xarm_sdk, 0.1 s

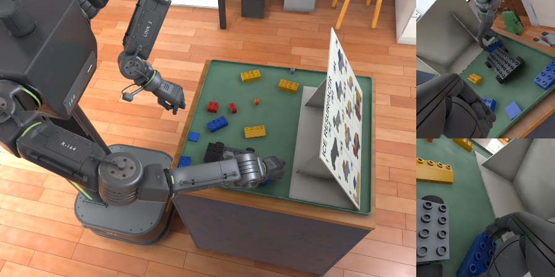R 669 -69 22, 0 0 -100, 65 76 0, 59, tips 13 4 104, 20 75 105, 5 75 105, -8 34 53, -18 33 48. L 366 37 122, 0 0 -100, -100 3 0, 0, tips 18 -37 68, 15 -38 104, 5 -37 63, -9 -34 56, -19 -33 50. Base. Camera 691 -512 958, -21 48 -85, 97 24 -10
right.set_servo_cartesian([668.7, -69.0, 21.6, -179.9, 0.1, 139.6])
right.set_gripper_position(619)
right.move_thumb(13.0, 4.0, 104.4)
right.move_index(19.8, 75.3, 105.1)
right.move_middle(5.2, 75.4, 104.9)
right.move_ring(-8.2, 33.8, 52.9)
right.move_little(-17.6, 33.1, 48.0)
left.set_servo_cartesian([365.8, 37.0, 121.9, 180.0, 0.1, -92.0])
left.set_gripper_position(0)
left.move_thumb(17.8, -36.9, 67.5)
left.move_index(14.9, -38.0, 103.8)
left.move_middle(5.4, -36.7, 62.6)
left.move_ring(-8.5, -33.6, 56.0)
left.move_little(-18.9, -32.6, 50.0)
base.move(0.0, 0.0, 0.0)

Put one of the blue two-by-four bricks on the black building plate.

right.set_servo_cartesian([669.4, -68.7, 25.5, -179.9, 0.1, 139.6])
right.set_gripper_position(460)
right.move_thumb(13.9, 23.8, 103.5)
right.move_index(18.7, 64.3, 105.1)
right.move_middle(5.1, 64.4, 103.9)
right.move_ring(-8.2, 33.9, 51.2)
right.move_little(-17.0, 34.1, 46.3)
left.set_servo_cartesian([365.9, 36.8, 121.8, 180.0, 0.1, -92.0])
left.move_thumb(17.9, -36.7, 67.1)
left.move_index(14.7, -39.7, 104.0)
left.move_middle(5.5, -36.7, 63.4)
left.move_ring(-8.5, -33.6, 55.9)
left.move_little(-18.5, -32.5, 49.7)
